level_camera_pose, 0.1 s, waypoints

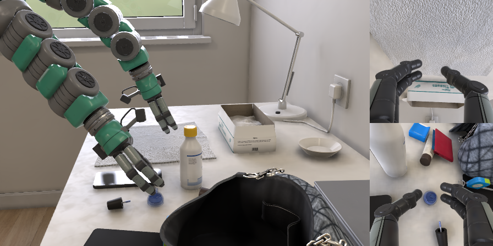R -66 345 699, 67 70 -25, -3 -30 -95, 32, tips 0 -25 145, 12 24 146, -12 24 147. L -49 324 1011, 42 91 4, -11 0 99, 33, tips 0 26 146, 12 -24 147, -12 -25 147. Camera 390, 0 30 95, 100 2 0
R484586425567570475497470405032t500500500i500500500m500500500 L488581503542591504489500599033t500500500i500500500m500500500

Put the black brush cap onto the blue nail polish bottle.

R482580424566570475497470405032t500500501m500501500 Li500500499m500500501
